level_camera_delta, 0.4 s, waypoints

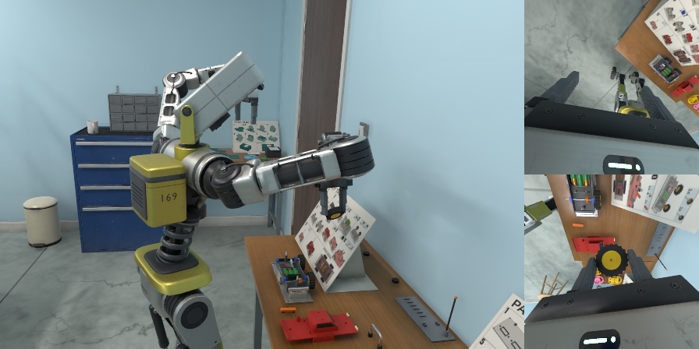R 235 408 1074, 7 98 -18, 91 1 41, 55. L -61 203 1547, 0 100 0, 57 0 -82, 110. Base. Camera 721, 1 27 96, 100 -4 0

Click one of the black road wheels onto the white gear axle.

R465562567478449482490 L500500500500500500500 B500500500
